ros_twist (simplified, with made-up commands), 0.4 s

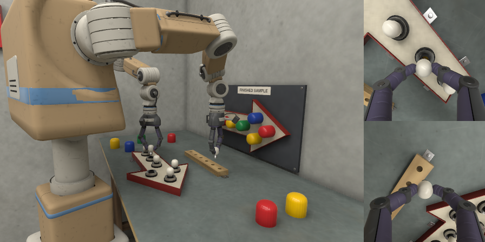R 473 -192 102, 1 0 -100, -96 -27 -1, 20, tips 0 -18 146, 0 19 147. L 344 65 83, 0 0 -100, -54 84 0, 20, tips 0 18 146, 0 -19 146. Base. Camera -196 -718 351, 67 72 -16, 73 -68 0

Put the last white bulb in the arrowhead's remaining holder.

right_twist: {linear: {x: -0.215, y: 0.117, z: 0.042}, angular: {x: 0.00, y: 0.00, z: 1.62}}
right_gripper: {position: 0.005}
right_thumb: {thumb_x: 0.000, thumb_y: 0.000, thumb_z: 0.000}
right_index: {index_x: 0.000, index_y: 0.000, index_z: 0.000}
left_twist: {linear: {x: 0.000, y: 0.000, z: 0.000}, angular: {x: 0.00, y: 0.00, z: 0.00}}
left_gripper: {position: 0.006}
left_thumb: {thumb_x: 0.000, thumb_y: 0.000, thumb_z: 0.000}
left_index: {index_x: 0.000, index_y: 0.000, index_z: 0.000}
cmd_vel: {linear: {x: 0.000, y: 0.000}, angular: {z: 0.000}}
